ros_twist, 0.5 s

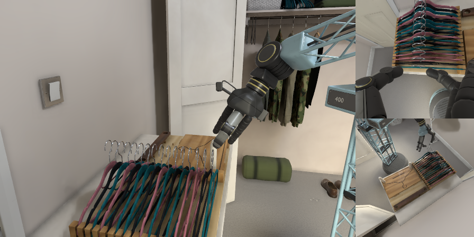R 666 18 253, 56 -5 -83, -47 -84 -27, 54, tips 0 -40 163, 30 125 157, 0 38 165, -30 125 157. Base. Camera 948 653 541, -23 -93 -30, -97 25 -1

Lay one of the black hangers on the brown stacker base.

twist: {linear: {x: 0.053, y: -0.029, z: -0.082}, angular: {x: 0.00, y: 0.00, z: 0.00}}
gripper: {position: 0.046}
thumb: {thumb_x: 0.000, thumb_y: 0.008, thumb_z: -0.008}
index: {index_x: 0.000, index_y: -0.001, index_z: -0.002}
middle: {middle_x: 0.000, middle_y: -0.009, middle_z: -0.010}
ring: {ring_x: 0.000, ring_y: 0.001, ring_z: -0.002}
cmd_vel: {linear: {x: 0.000, y: 0.000}, angular: {z: 0.000}}
